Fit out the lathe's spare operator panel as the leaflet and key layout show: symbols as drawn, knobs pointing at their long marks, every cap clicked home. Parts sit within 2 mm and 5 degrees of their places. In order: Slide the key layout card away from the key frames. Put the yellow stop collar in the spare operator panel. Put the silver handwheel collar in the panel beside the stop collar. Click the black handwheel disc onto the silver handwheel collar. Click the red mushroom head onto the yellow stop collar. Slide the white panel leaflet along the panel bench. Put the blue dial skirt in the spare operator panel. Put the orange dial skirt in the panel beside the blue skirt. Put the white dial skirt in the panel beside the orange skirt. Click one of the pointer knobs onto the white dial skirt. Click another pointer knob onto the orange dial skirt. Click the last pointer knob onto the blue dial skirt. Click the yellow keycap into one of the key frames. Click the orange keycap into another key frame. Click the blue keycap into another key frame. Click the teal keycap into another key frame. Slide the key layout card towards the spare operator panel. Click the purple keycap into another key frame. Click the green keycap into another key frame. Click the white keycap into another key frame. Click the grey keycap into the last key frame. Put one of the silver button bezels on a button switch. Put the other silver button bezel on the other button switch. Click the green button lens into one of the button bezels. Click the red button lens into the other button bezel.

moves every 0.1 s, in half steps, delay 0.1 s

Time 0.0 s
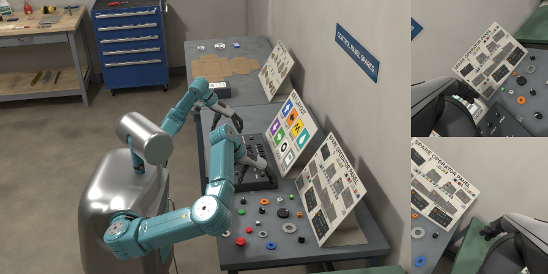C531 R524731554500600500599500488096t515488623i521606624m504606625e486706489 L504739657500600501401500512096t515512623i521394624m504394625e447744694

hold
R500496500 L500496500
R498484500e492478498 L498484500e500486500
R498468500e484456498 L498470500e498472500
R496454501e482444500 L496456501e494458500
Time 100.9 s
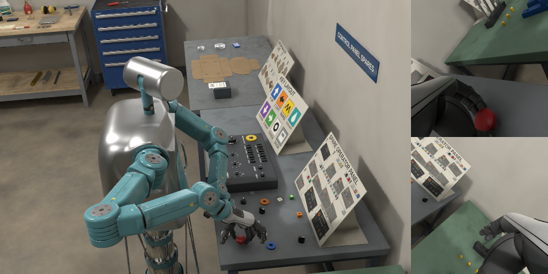C531 R508741499500600500600500505096t515488623i521606624m504606625e417691469 L511812573500600500411500545034t515478624i524428625m506429626e492749657

L511472564502496500500
L512478569502496500500t500495499i500503499m500504499e509482564
L513480571500496500500e506480567
L513482571500496500500e500480568
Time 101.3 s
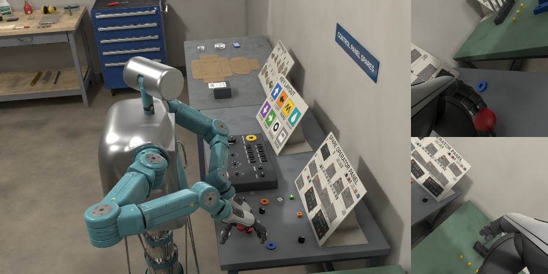C531 R508741499500600500600500505096t515488623i521606624m504606625e417691469 L513805586500600500409500542034t515478624i524429625m506429626e494747669

L513484573t501494499i499501500e495480569
L512486575500498500500e491478570
L512488577500496500500e487476571
L514488578
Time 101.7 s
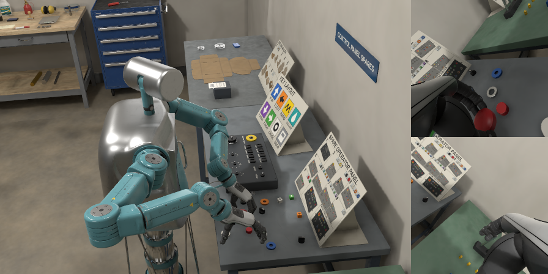C531 R508741499500600500600500505096t515488623i521606624m504606625e417691469 L516802601500600500408501540034t516478624i524429625m506430625e493742684

L514490578502496500500
L514490578
L514490578
L513490580500498500500e471466565
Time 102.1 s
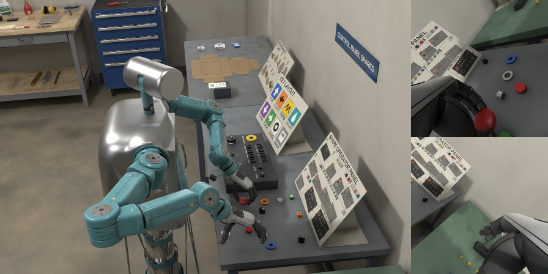C531 R508741499500600500600500505096t515488623i521606624m504606625e417691469 L519800617501600500407500538034t516478624i523429625m506430625e488737699

L513490580500496500500e468464562
L513492580e463466557
L514492578500496502500e460468552
L514494578e461466550
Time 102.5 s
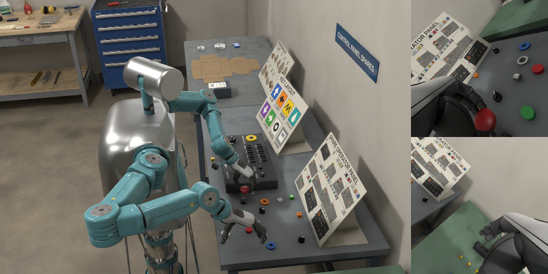C531 R508741499500600500600500505096t515488623i521606624m504606625e417691469 L521797634501600500407501536034t516478624i523429625m506430625e481730712

L514494578500496500500
L512494575
L512494575
L513496573502498500500
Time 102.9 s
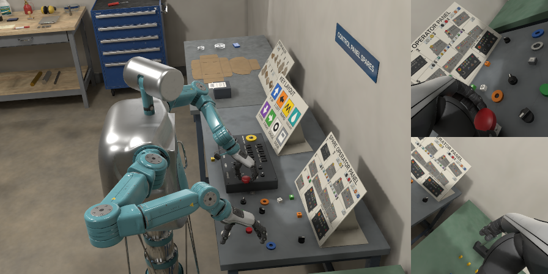C531 R508741499500600500600500505096t515488623i521606624m504606625e417691469 L524796650500600500406500534034t516478624i523429625m506430625e472724721

L513496573500496500500
L513496571500496500500
L513496571t499495499
L512498569500498500500
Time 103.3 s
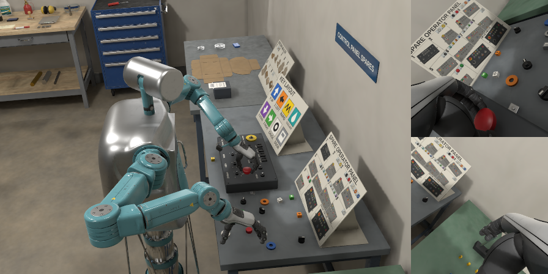C531 R508741499500600500600500505096t515488623i521606624m504606625e417691469 L526795665500600500405500532034t516478624i523429625m506430625e464718728

L510498566
L511498564500496500500
L511498564e481480510
L511498564e484480508
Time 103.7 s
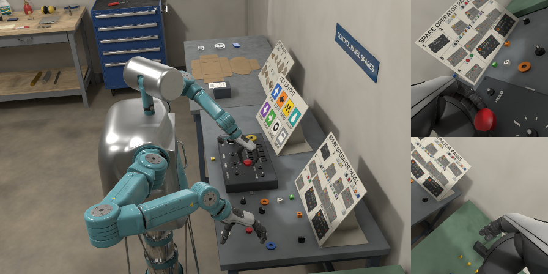C531 R508741499500600500600500505096t515488623i521606624m504606625e417691469 L529795679500600500405500531034t515478624i523429625m506430625e458715731

L511496563502498500500
L509498562
L510498560500498498500
L510498558500498498500
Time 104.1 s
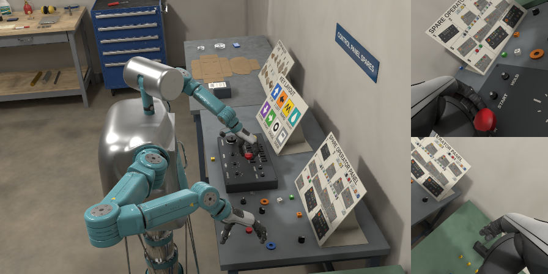C531 R508741499500600500600500505096t515488623i521606624m504606625e417691469 L531794692500600500404500529034t515478624i523429625m506430625e454711733

L511498556500498500500
L511500556500496500500
L509500556
L509500556
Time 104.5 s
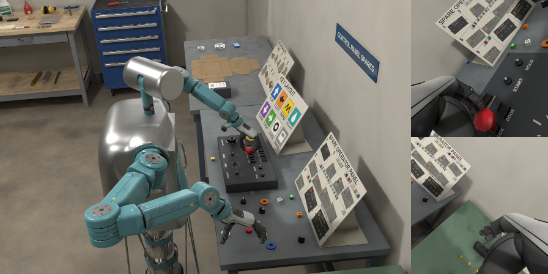C531 R508741499500600500600500505096t515488623i521606624m504606625e417691469 L533794704500600500404500528034t515478624i523429625m506430625e452710733

L509500554500498500500
L509500554
L509500554502498500500
L509500556502498500500
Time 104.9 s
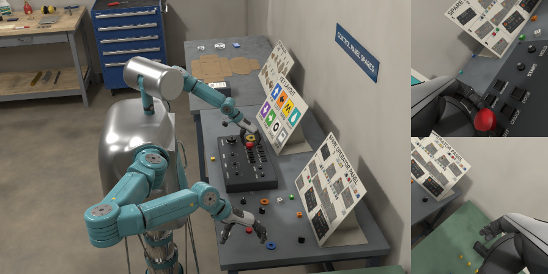C531 R508741499500600500600500505096t515488623i521606624m504606625e417691469 L535794715500600500403500526034t515478624i523429625m506430625e451709734

L509500554500498500500
L509502556500498500500
L510502558500498500500
L510502560500496500500
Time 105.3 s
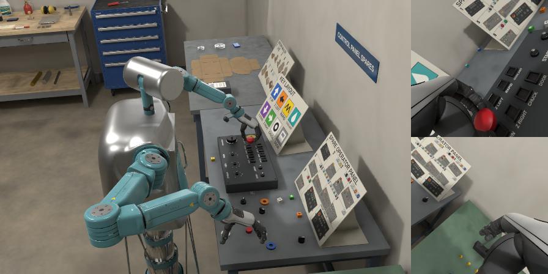C531 R508741499500600500600500505096t515488623i521606624m504606625e417691469 L537794727500600500403500525034t515478624i523429625m506430625e452711733

L509504562
L510506560502496500500e520510493
L509508554502496499500e522512493
L507506539500496498500e518512494
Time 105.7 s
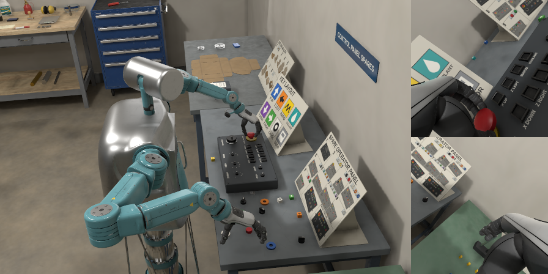C531 R508741499500600500600500505096t515488623i521606624m504606625e417691469 L539795740500600500403500522034t515478624i523429625m506430625e455713732

L501504519
hold
L500500500502500500500t501495500i501502500
hold
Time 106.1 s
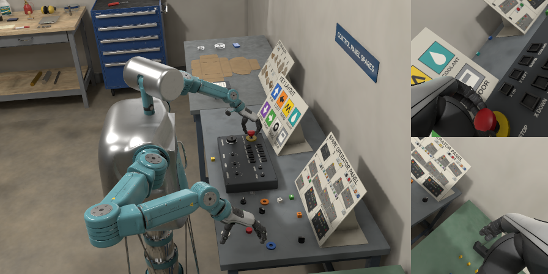C531 R508741499500600500600500505096t515488623i521606624m504606625e417691469 L539796745501600500402501521034t515478624i523429625m506430625e457715731

hold
L500504500
L501508502
L502510500
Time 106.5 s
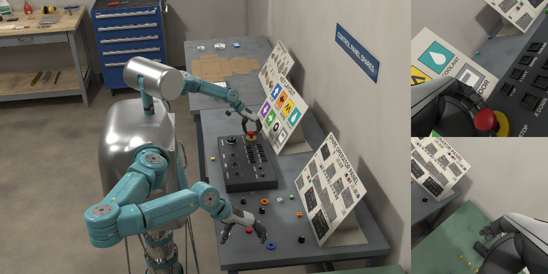C531 R508741499500600500600500505096t515488623i521606624m504606625e417691469 L540796745500600500402500521034t516478625i525429626m506430625e457715731

L500510500
L500510500
L500510500
L500508500
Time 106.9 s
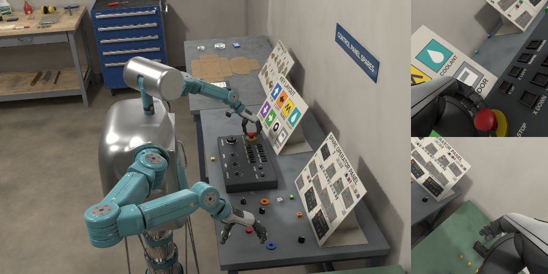C531 R508741499500600500600500505096t515488623i521606624m504606625e417691469 L540798745500600500402500521034t516479625i525429626m506430625e458716730

hold
L500502500
hold
hold
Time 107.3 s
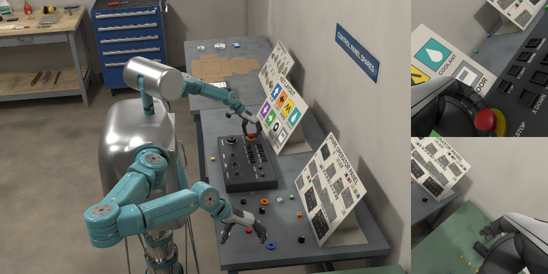C531 R508741499500600500600500505096t515488623i521606624m504606625e417691469 L540799745500600500402500521034t516478625i525429626m506430625e459717730

L500500500t500496499m500502499
Lt500499500i500501500m500501500
L500498500t500501500i500499500m500499500
Lt500501500i500498500m500499500
L500488500t500502500i500497500m500498500
L498478500498500501500t500503500i500497500m500497500
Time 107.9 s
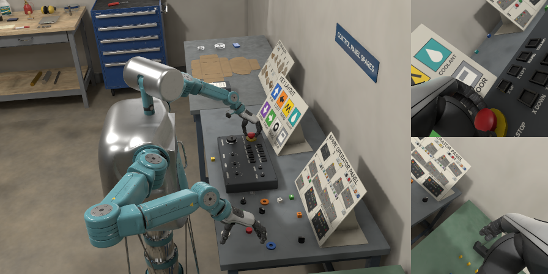C531 R508741499500600500600500505096t515488623i521606624m504606625e417691469 L540799745500600500402500521036t515480625i525428626m506429626e459716730

L498474500t500505500i500495500m500494500
L500478500
L500486500t500502500i499497500
hold
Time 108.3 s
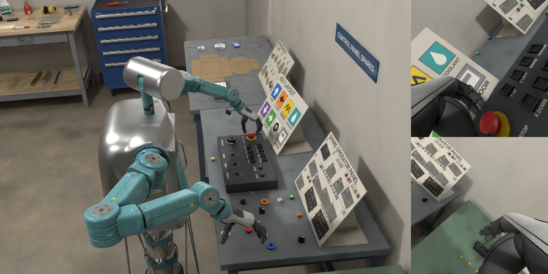C531 R508741499500600500600500505096t515488623i521606624m504606625e417691469 L539795745500600500402500521046t515484625i525423626m507423626e457714731

hold
hold
L500500500502500500500t500496500i500503500m500503500
L500500500502500499500t500490500i500509500m500509500
Lt500487500i500512500m500513500
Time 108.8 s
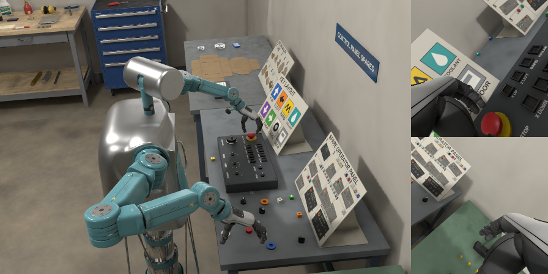C531 R508741499500600500600500505096t515488623i521606624m504606625e417691469 L539794745500600500402500521046t515484625i524423626m507423626e457714731

Lt500487500i500513500m500513500
L500504500t500489500i500512500m500511500
L500508500t500493498i499505499m500504498
L500512500t500499499i500503499m500503499
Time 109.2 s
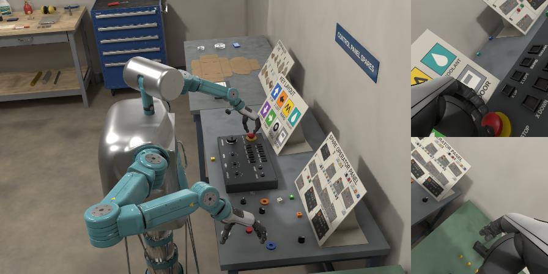C531 R508741499500600500600500505096t515488623i521606624m504606625e417691469 L539794745500600501402500521016t515469625i524438626m507438626e456714731

L500514500t500497499i500503499m500502499
L500514500t501488496i499507498m499507498
L498520500t502478492i498511496m499510496
Lt503475490i498513496m499510496
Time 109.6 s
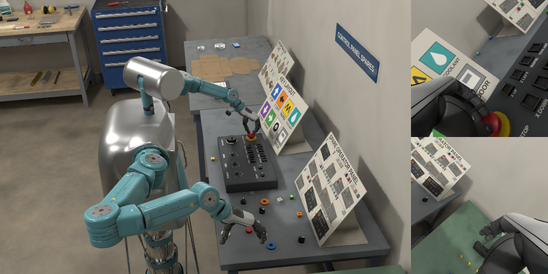C531 R508741499500600500600500505096t515488623i521606624m504606625e417691469 L540796745501600500402501521009t516466624i524441625m506443624e457715731

Lt502479492i498512496m500505498
L500520500t502483493i498511496m500501500
Lt498512505i500497501m501491504
Li501495502
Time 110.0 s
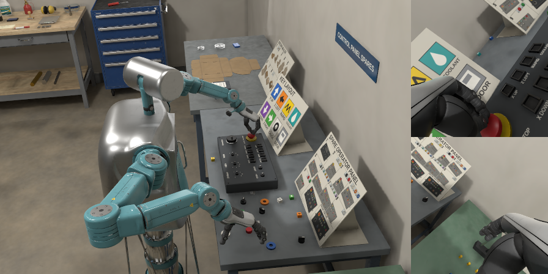C531 R508741499500600500600500505096t515488623i521606624m504606625e417691469 L541796744502600500402502521000t517453620i523446624m506450621e458715731

L493506502i501494502
L493488502501500504500t499511503i501495502m500497502
L489462495501498502500t498512504i500499501m500497502
L482436483500494500500t499506502i500501500m500499501
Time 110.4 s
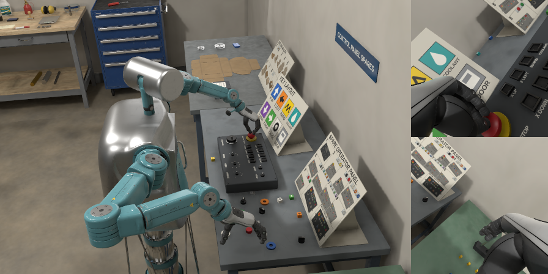C531 R508741499500600500600500505096t515488623i521606624m504606625e417691469 L540795745500600500402500521005t516461623i524440626m506442625e457714731

L466424471500492500500t500501500i500502499
L454422460500490500500t500498499
L448426452498490500500
L445428449498490501500t500499500
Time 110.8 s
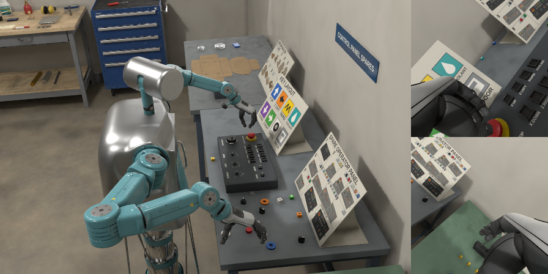C531 R508741499500600500600500505096t515488623i521606624m504606625e417691469 L533781739500600501401500515009t515466625i524442625m506441626e444706735

L441428446500492502500
L439430446500492502500
L439432446498492500500e427498494
L439432446498490501500e432504493
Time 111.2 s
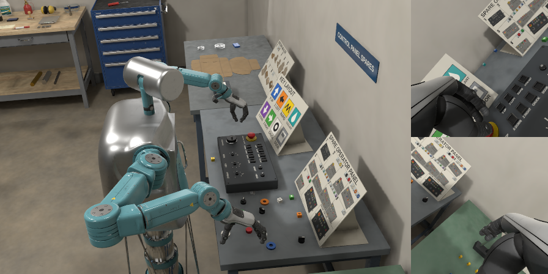C531 R508741499500600500600500505096t515488623i521606624m504606625e417691469 L521766728500600501400500509008t515465625i524442625m506441626e427702736

L441432446498490501500
L441434446498492501500
L444440451500492502500
L451446457500492502500
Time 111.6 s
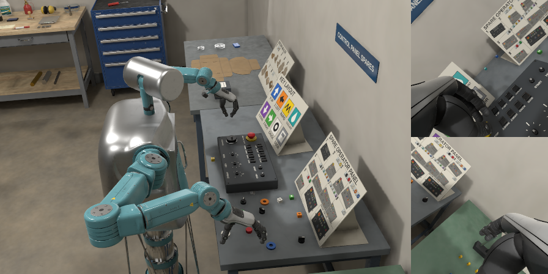C531 R508741499500600500600500505096t515488623i521606624m504606625e417691469 L509752717501600501400501502008t515465625i524442625m506441626e414702734

L462456464498494501500
L468468471498494501500
L478480480500494502500
hold
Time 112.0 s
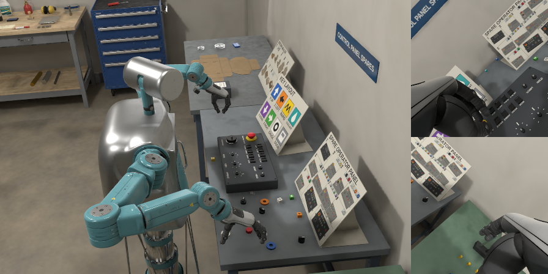C531 R508741499500600500600500505096t515488623i521606624m504606625e417691469 L500742709501600501400501497008t515465625i524442625m506441626e407702731

L499498498
hold
hold
B500501500
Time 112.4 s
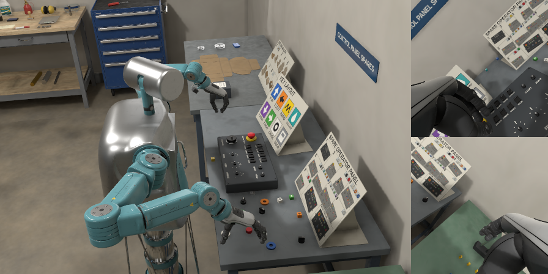C531 R508741499500600500600500505096t515488623i521606624m504606625e417691469 L499741708500600501400500495008t515465625i524442625m506441626e407702731

B501507504
B502518511
B503532519
B504544526
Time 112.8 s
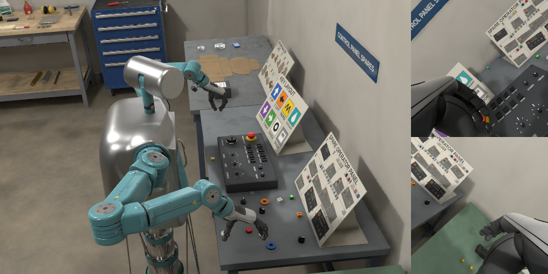C531 R510741505500600501600500507096t515488623i521606624m504606625e419691472 L497741714500600501400500493008t515465625i524442625m506441626e405702734

B505553532
B506559536
B506562538
B506561537
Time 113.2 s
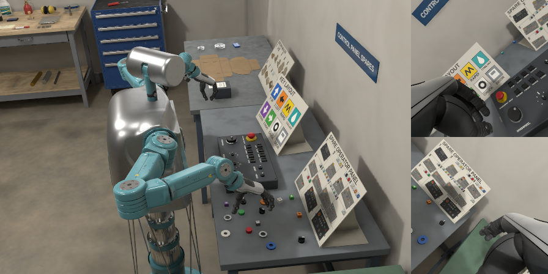C531 R520741539500600500599500517096t515488623i521606624m504606625e432691494 L486741745500600501401500483008t515465625i524442625m506441626e393702754

B505558535
L499500498 B504553532
B504545528
B504534521
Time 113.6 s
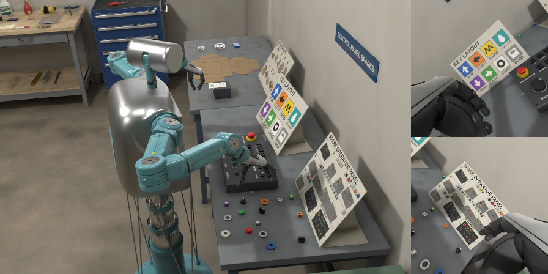C531 R526741574500600500596500527096t515488623i521606624m504606625e444691521 L471741776500600500404500473008t515465625i524442625m506441626e377702775

B502521513
hold
hold
hold
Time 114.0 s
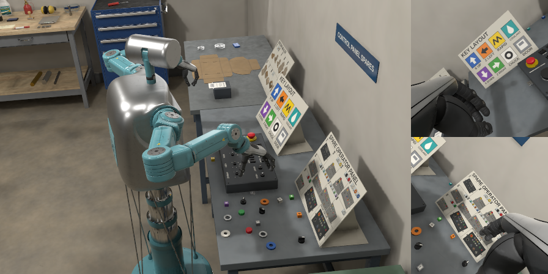C531 R527741585500600500595500530096t515488623i521606624m504606625e448691532 L465741785500600500405500470008t515465625i524442625m506441626e370702783

hold
hold
hold
hold
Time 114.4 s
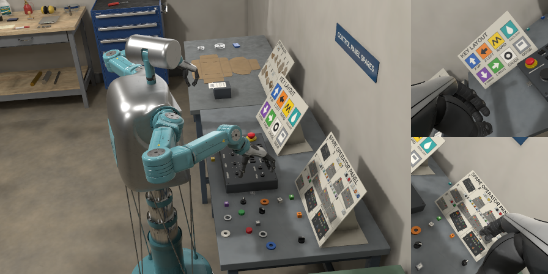C531 R527741585500600500595500530096t515488623i521606624m504606625e447691532 L465741784500600501405500470008t515465625i524442625m506441626e370702783

hold
hold
hold
hold
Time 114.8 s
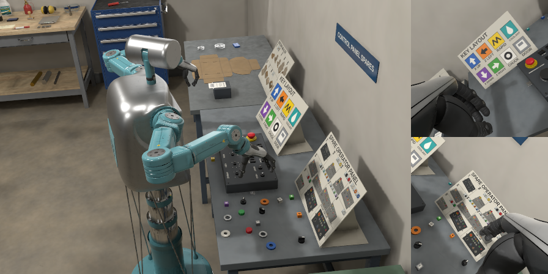C531 R527741585500600500595500530096t515488623i521606624m504606625e447691532 L465741784500600501405500470008t515465625i524442625m506441626e370702783

Ri501500500
Ri502500500m501500500
Ri502500500m502500500
Rm502500500
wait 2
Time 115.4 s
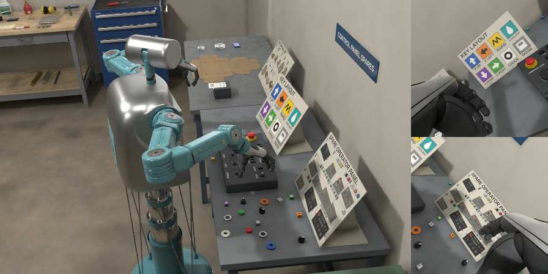C531 R527741585500600500595500530096t515488623i523606624m506606625e447691532 L465741784500600501405500470008t515465625i524442625m506441626e370702783

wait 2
R517490506500504498500t500505501i500491501m500494500
R538480512501506496500t500510501i500486501m500489500
R565480520501508496500t500512501i501487500m500488500
R584486527501508496500t500513500i501489500m500488500
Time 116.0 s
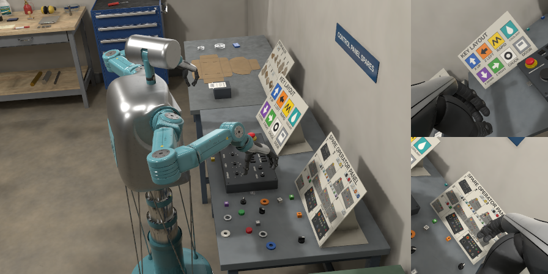C531 R533738586501600501596498527086t515495624i523594625m506598625e451692532 L465741784500600501405500470008t515465625i524442625m506441626e370702783

R597492532501508496500t500512500i500488500m500488500
R605496534501508496500t500512500i500487500m500488500
R607498535500508494500t500512500i500488500m500488500
R606500537500508494500t500511500i500495500m500488500
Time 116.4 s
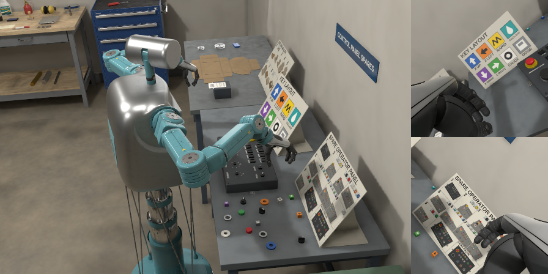C531 R553737593503600501598496522055t515510624i524579625m506583625e474698535 L465741784500600501405500470008t515465625i524442625m506441626e370702783

R608502537500506494500t500510500i500495500m500493500
R609504535501506494500t500502500i500496500m500495500e591530558
R609508535500508494500t500503500m500497500e582524561
R609508535500508494500i500499500e576518566
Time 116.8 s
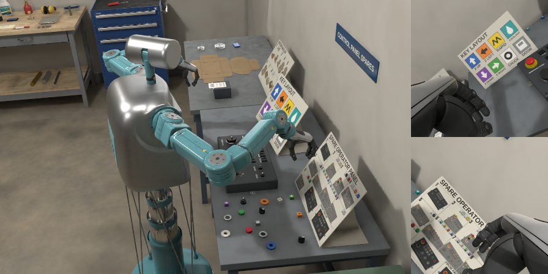C531 R576737601506600502598494517038t515520625i524572625m506573625e494706545 L465741784500600501405500470008t515465625i524442625m506441626e370702783

R607510535500506494500t500510498i499496499m500495498
R607512533500506494500t500501500i500499500m500499500
R607516533500508494500t500499500i500501500
R603516532500508494500
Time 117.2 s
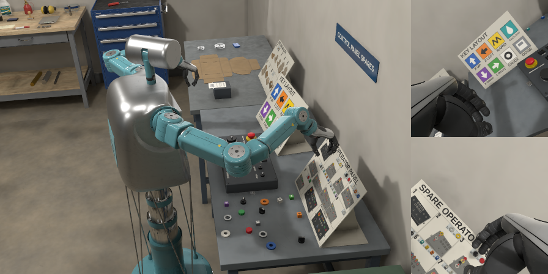C531 R598740608509600502599491512030t515524624i524570625m506570625e510710561 L465741784500600501405500470008t515465625i524442625m506441626e370702783

R596516530500506494500m500501500
R582516527500506494500
R566518518498506493500
R549518512498506493500
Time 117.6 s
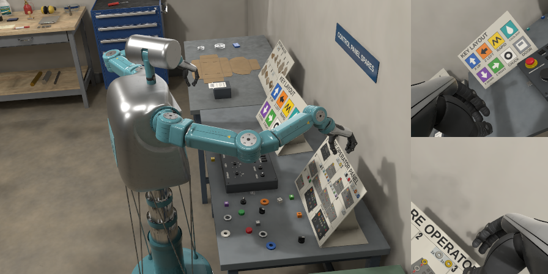C531 R617743614511599502599489507034t515522624i524572625m506571625e521710580 L465741784500600501405500470008t515465625i524442625m506441626e370702783

R528510505500504494500
hold
hold
R500500498
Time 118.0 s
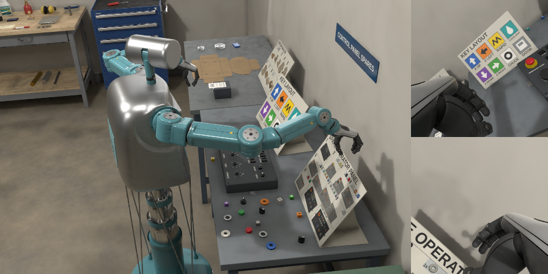C531 R621745616514599501599486505034t515522624i524572625m506571625e523710588 L465741784500600501405500470008t515465625i524442625m506441626e370702783

hold
R500512500
R496534499500502500500
R494548499
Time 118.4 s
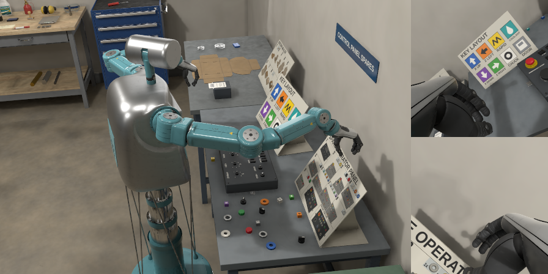C531 R621747616514599501599486505034t515522624i524572625m506571625e523710588 L465741784500600501405500470008t515465625i524442625m506441626e370702783

R494548499
R494540499
R494530500
R496518501
